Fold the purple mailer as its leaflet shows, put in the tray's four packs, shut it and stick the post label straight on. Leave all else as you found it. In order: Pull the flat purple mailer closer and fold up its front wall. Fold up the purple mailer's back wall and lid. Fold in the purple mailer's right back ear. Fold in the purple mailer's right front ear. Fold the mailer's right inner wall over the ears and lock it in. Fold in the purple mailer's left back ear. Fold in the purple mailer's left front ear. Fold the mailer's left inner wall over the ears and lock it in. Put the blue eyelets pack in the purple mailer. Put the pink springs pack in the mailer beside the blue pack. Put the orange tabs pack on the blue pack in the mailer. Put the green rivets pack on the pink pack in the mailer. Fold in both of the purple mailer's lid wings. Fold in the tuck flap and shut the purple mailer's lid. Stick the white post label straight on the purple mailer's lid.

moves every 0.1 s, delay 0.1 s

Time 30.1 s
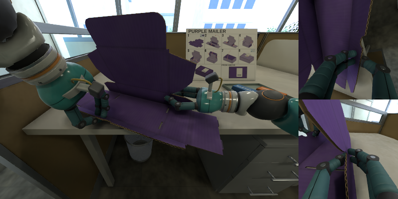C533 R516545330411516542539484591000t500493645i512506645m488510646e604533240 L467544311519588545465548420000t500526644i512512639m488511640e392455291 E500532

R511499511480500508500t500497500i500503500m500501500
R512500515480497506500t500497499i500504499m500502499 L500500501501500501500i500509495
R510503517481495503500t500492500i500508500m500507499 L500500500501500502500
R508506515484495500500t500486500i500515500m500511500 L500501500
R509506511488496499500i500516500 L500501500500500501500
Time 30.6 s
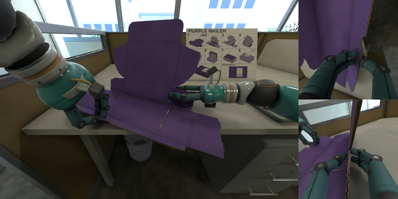C533 R522545336408521532536520591011t500486645i512514646m488515646e606528248 L467544311517587545464548420000t500526644i512512639m488511640e393455291 E500532

R523499501493498499500
R539492492i500503500e523486489 L500501501m500509494
R547488488499500500500t500498501i500498501 L500500503496500503500e508491504
R545488490497500501500m500501500 L501500505492500504500
R531491498490502504500 L501500505491499505500
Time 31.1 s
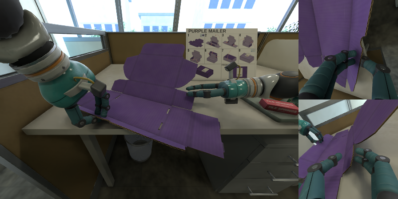C533 R539542334407525528534528590031t500476645i512525646m488523647e614521248 L467544312515590542463544418000t500526644i512512639m488512640e394454292 E500532

R516494506482503506500 L501501504491499505500
R510495509478504507500 L501501505492500504500
R508496510478504507500 L501501505492500504500
R506496510478504507500 L501501505491500505500
R505496511478504507500 L502502505490500505500i500508496e516491507
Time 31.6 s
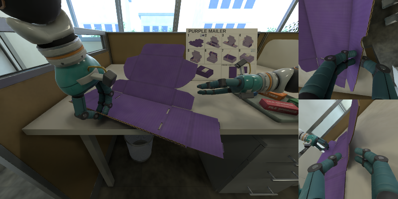C533 R548539338406523525534561571031t500475646i512524647m488524647e618516250 L468544314508596527461528412000t500526644i512512639m488512640e400448294 E500532

R505497511477504507500 L502502506489499505500
R504497511477503507500 L502502506489499505500
R503497511477503507500 L502503505490500505500
R503497511477503506500 L502504505490500505500
R504497511477504506500 L502504506489500505500
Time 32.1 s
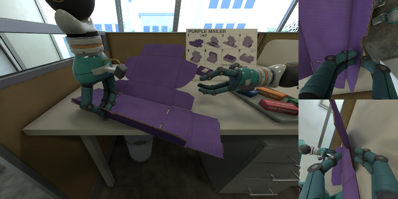C533 R550537343405521522528589535031t500475646i512524647m488524647e617513257 L469544316500600508459508409000t500526644i512512639m488512640e407445297 E500532

R504497511477504506500 L502505506489499505500
R504497511477503506500e499491514 L501505504491499505500
R504497511477503506500e498491515 L501505503493500504500
R505496512477503505500e494497512 L501505503493500503500i500506497m500509494
R504496511477503505500e491500512 L501505503493500503500
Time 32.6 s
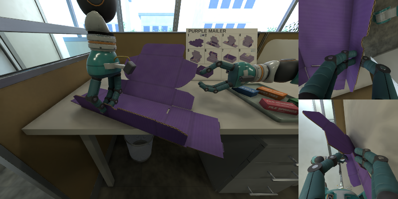C533 R553535349404519519518598492031t500475646i512524647m488524647e616508265 L470543318493599491460489409000t500526644i512512639m488512640e414447301 E500532

R503497511477503506500e492497513 L500505502494500503500
R504496511477503506500e491497514 L500505501495500502500
R504497511476502505500e489499513 L500505501496500502500
R503497510478502505500 L500505501497500502500
R502498507487502503500
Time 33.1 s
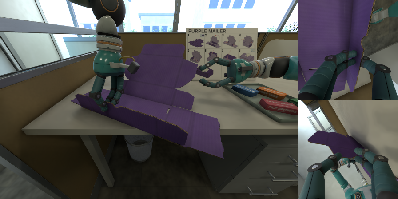C533 R555532355403517516507586449031t500475646i512523647m488524647e611507272 L471544319489598482460479411000t500526644i512512639m488512640e418450303 E500532

hold
hold
R500501500500500500500
hold
R497501501
R483504503498501500500
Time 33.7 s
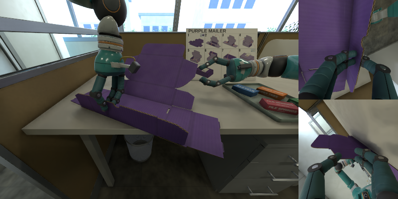C533 R555532356403517516504582443031t500475646i512523647m488524647e609507274 L471544320488598481460478411000t500526645i512512639m488512640e419450303 E500532

R468508506495502501500
R461509507494503501500 L499505500
R462507507496503501500 L499505500500501501500
R465505505 Li500505498m500510493
R469503504498500500500 L499505500500501500500
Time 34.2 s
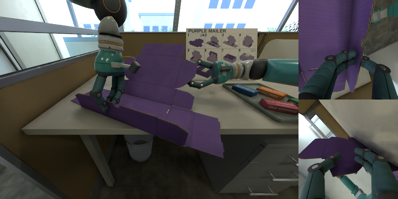C533 R540536359403516519501578437031t500475646i512523647m488524647e604511275 L471544320488597481460478411000t500526644i512512639m488512640e419450303 E500532

R476501502499500500500
R480500500501500499500 L499505500500501500500
R483495491508499497500
R483488483515497495500e514499489
R482487481517495491500
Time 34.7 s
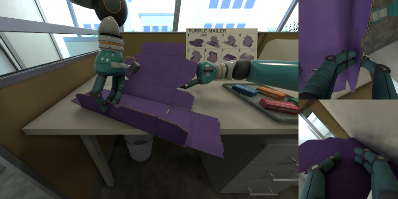C533 R526535358403517518503580440031t500475646i512523647m488524647e601513276 L471544320488597481459478412000t500526644i512512639m488512640e419451303 E500532

R478488482516492486500
R473489484513489481500
R470490485510487477500 L499505499501500500500
R470493485506486476500 L498504497506500498500e494493497
R471495484504486476500 L496503494513501495500
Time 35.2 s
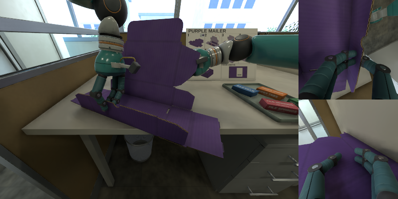C533 R513530348409541510536587467031t500475646i512523647m488524646e606503280 L471544320488598481459478412000t500526644i512512639m488512640e419450303 E500532

R475499483503489478500 L493502491521501491500
R479503482502492482500 L491502488526500488500
R483506483501495485500 L492503486527501487500
R486508485502497487500 L494503486525501488500e465513485
R489511486503498490500m500500501 L495504487524501488500e464530485
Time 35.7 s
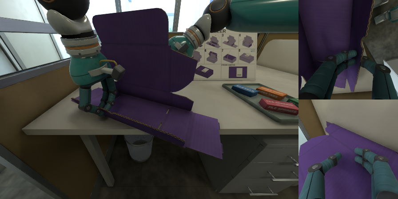C533 R502531339430572498571568481031t500475646i512523647m488523646e599488292 L468543315505598519457519412000t500526644i512512640m488512640e405444296 E500532

R491514487503497492500 L496504489523501488500e466538484
R493516489503496492500 L498502492516500492500
R494515492503496493500m500503501 L500500497507500496500
R496514494502497494500m500504501 L501500500
R497512495502498496500
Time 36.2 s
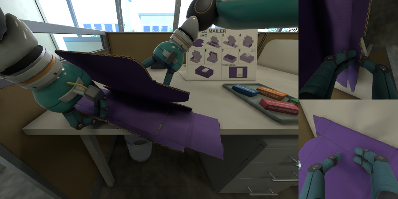C533 R497537333443582499582556489030t500475646i512523647m488520646e595486295 L467544311520585549463552423000t500525644i512511640m488512640e391457290 E500532

R497509496501500498500m500508503
R497507497500500499500m500510504
Rm500512505
Rm500514506
R498506498m500515506
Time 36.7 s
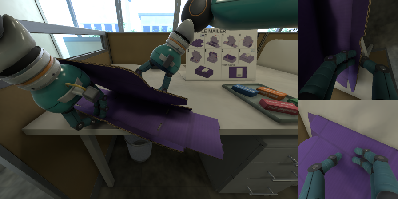C533 R497539332447585500585552492028t500475646i512523647m488517644e593485296 L467544311520585549463553424000t500525644i512511640m488512640e391457290 E500532

Rm500516506 Li500507496
Rm500517505
Rm500518505
Rm500519505
Rm500520505
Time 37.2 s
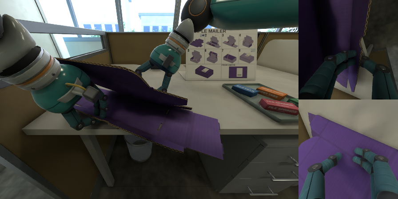C533 R497539332447585500585553492029t500475646i512523647m488519645e593485296 L467544311520585549463553424000t500525644i512511640m488512640e391457290 E500532

Rm500521505
Rm500521504
Rm500522504
hold
Rm500521504
